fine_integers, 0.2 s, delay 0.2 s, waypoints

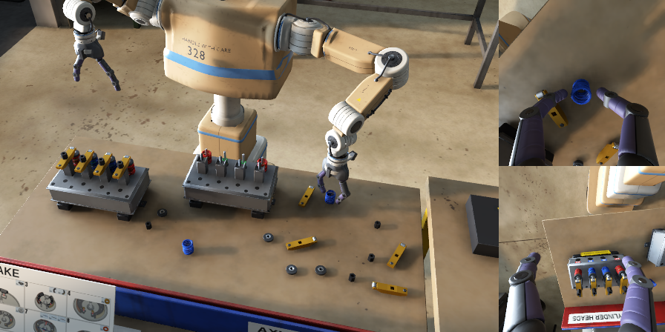R 324 -305 299, 0 0 -100, 0 100 0, 126, tips 0 -74 146, 0 74 147. L 284 468 34, 0 0 -100, 47 88 0, 45, tips 0 32 146, 0 -31 146. Base. Camera 1366 585 1142, -69 -25 -68, -35 94 1
32426,-30461,29908,7,-31397,23,12610,0,-7442,14610,0,7366,14673,28411,46840,3401,-7559,-30487,17,4546,0,3152,14613,0,-3054,14638,0,0,0

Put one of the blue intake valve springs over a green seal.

32415,-30472,29913,18,-31406,10,12610,0,-7436,14613,0,7360,14675,28376,46798,3400,-7693,-30480,12,3617,0,2652,14613,0,-2554,14638,-41,-4,13
